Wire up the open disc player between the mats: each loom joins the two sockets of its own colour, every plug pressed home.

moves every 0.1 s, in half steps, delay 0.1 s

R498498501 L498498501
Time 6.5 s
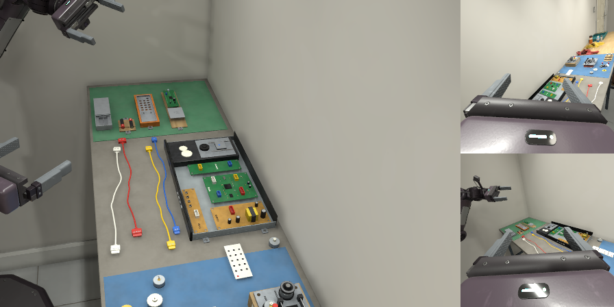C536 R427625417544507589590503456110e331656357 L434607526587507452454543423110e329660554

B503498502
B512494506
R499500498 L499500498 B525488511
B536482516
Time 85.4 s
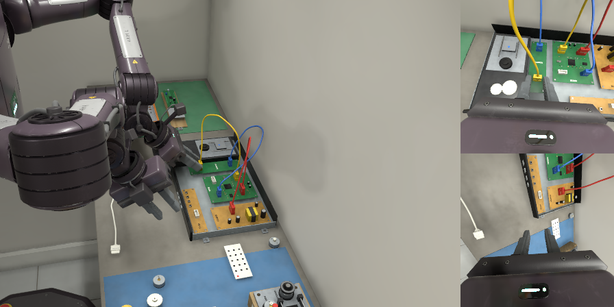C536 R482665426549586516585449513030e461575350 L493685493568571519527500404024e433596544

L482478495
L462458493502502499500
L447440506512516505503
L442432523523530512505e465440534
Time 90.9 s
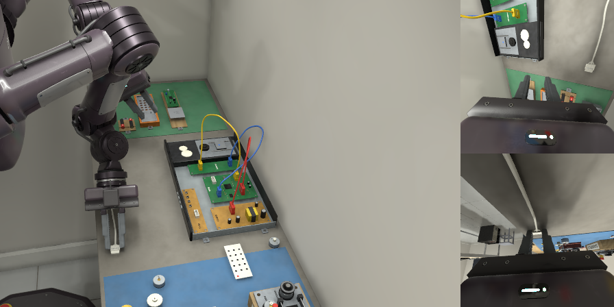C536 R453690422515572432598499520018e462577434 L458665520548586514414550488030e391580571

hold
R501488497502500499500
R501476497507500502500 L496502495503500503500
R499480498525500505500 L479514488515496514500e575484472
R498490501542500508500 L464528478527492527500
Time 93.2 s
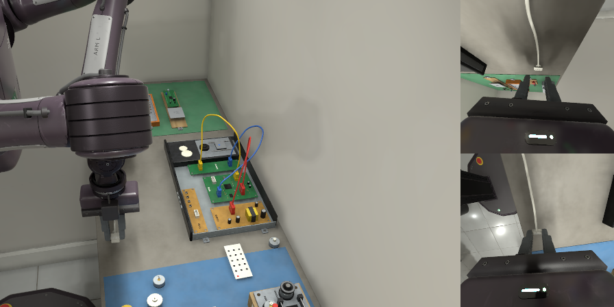C536 R453684424502600497598499520018e470572368 L437682509492572569401500489030e443572502

hold
hold
hold
hold
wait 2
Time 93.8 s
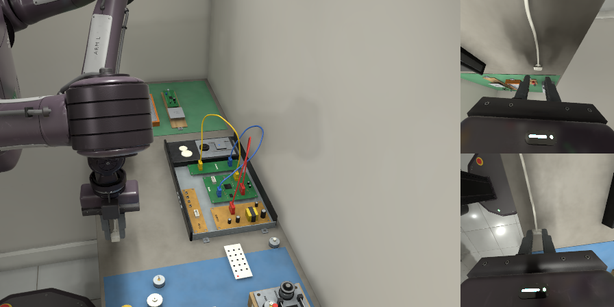C536 R453683424502600497598498520018e470572369 L436682509492572569401500489030e443572503

L496516508500492500500e501504491
L496530514500486500500e503508482
L497530511500488500500
L496524508500492500500
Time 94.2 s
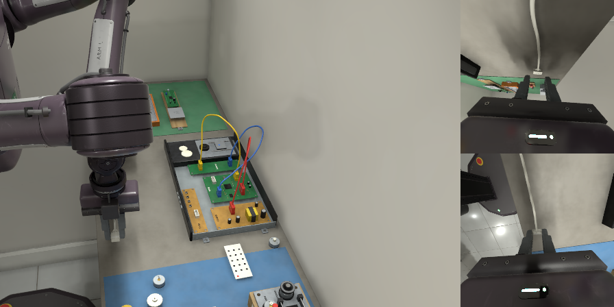C536 R453683424502600497598498520018e470572369 L436686511488572569402500482030e443573501

L495518506
L497512503
hold
L498502501
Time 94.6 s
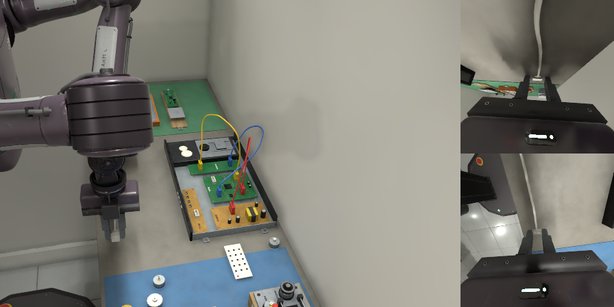C536 R453683424502600497598498520018e470572369 L436690512486572568402500480030e444576501

L499502503500500500470
hold
hold
hold
hold
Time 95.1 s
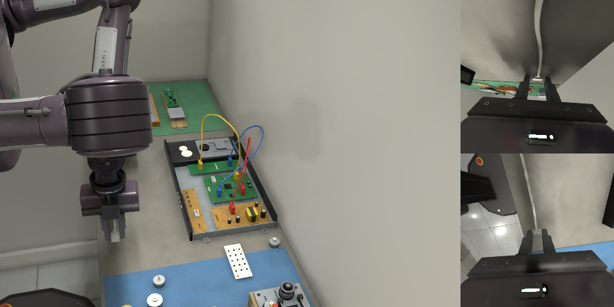C536 R453684424502600497598498520018e470572369 L436690512486571569402500480026e444576500

hold
hold
L496502501
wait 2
L498486501497498497500
L503468501496496493500
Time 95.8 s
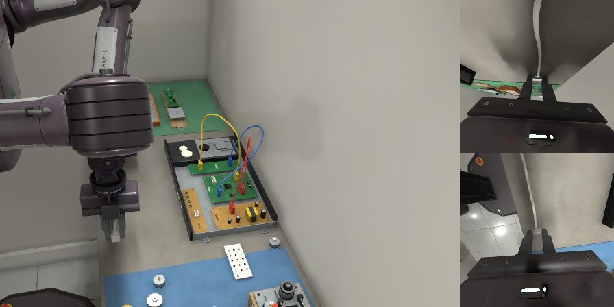C536 R453684424502600497598499520018e470572369 L436690511486572568402500480018e444576500

L516456499488484483500
L530450497482474470500
L536446495478468463500
R501496502500502500500 L538446494478468463500
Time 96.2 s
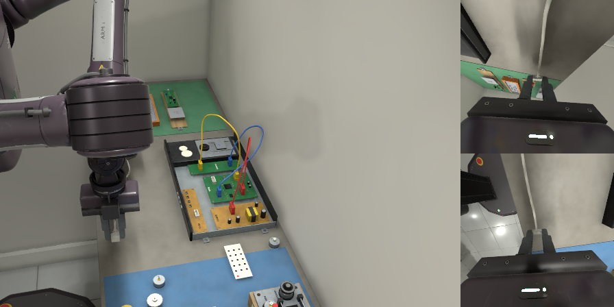C536 R453683424502600497598498520018e470572369 L441680511490580559407514465018e440566510

R517482507507514496500e491512465 L540448494478468463500
R538466513514526491500e484528436 L541452491478468463500
R552456517520536490500e477530428 L543460482477468461500
R562448518524542488500 L543470478477468461500
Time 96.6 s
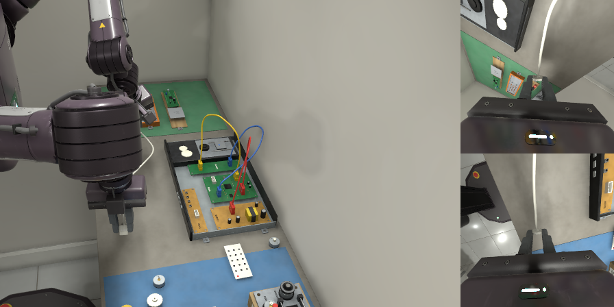C536 R459678427506600504600494506018e468575362 L450669509502591542425529440018e429556526

R565446521523544486500 L541480478478466463500
R564446522523544486500 L541486477478468463500
R551460515523544486500 L542492472477468461500e490504520
R538474507523544486500 L542494468477468461500
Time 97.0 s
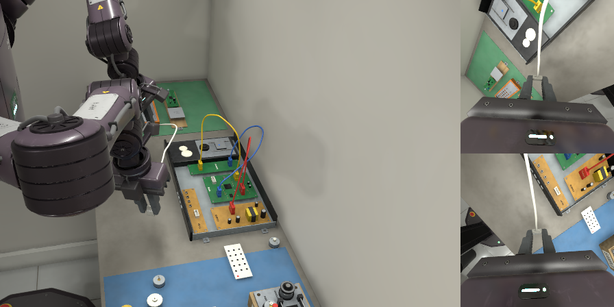C536 R473667431519597518595486471018e462576350 L460665503520594529453535419018e423554535

R524486503523544486500 L544494467478468463500
R515490501525544486500 L542496468478468463500
R515492501523544486500e494512487 L543498470477468461500
R513494500521542487500e498502494 L540496473478470463500
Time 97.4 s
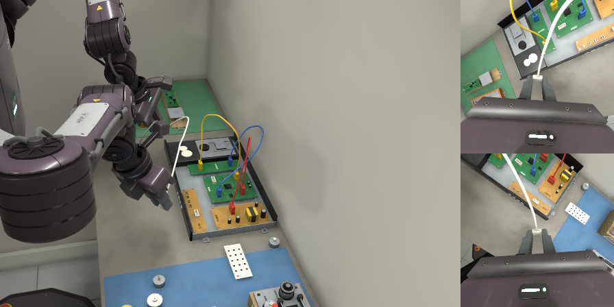C536 R479664431536590525578486439018e458580344 L470664496540589521484529405018e423556537

R511496501518532490500 L531498480482476470500
R506496500512524492500 L521502487487482479500
R504496501511520494500e506520500 L515502489488486483500
R503496501511518494500e508558493 L516502491490486482500
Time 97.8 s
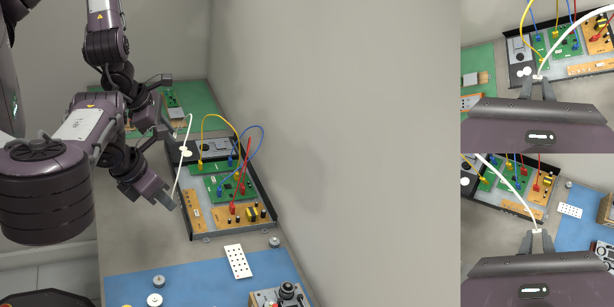C536 R481664431548584526561490421018e458580343 L477664492554582518506517402018e427559535

R508496499512524492500e513582496 L531518484490484480500
R517496495517536488500e516566510 L557546469487482479500
R524496497519538488500e519532519 L565558467487482479500
R525496500516530491500e517510522 L552554477490486482500
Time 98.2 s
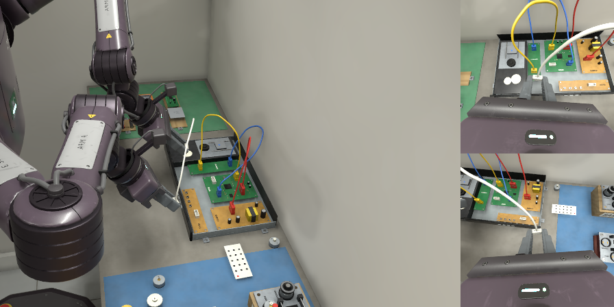C536 R484663430559577524541496409018e460594343 L487671487563575518520506402018e434565529

R520496502511520494500e516498516 L531538486494492487500
R511496503507512496500e507498508 L515522493496494493500
R503494503503506497500e504500505 L505506496
R498498501 L499504498
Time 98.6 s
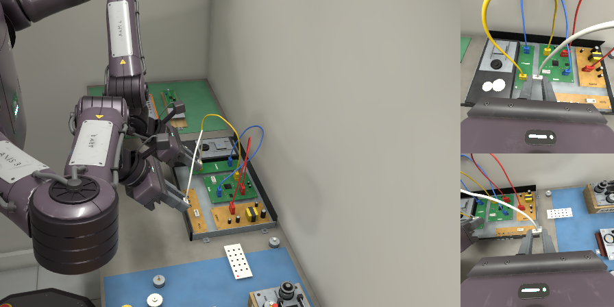C536 R489663430565573521528502404018e463594346 L494678484568571519527500404018e440575523

hold
hold
hold
hold
hold
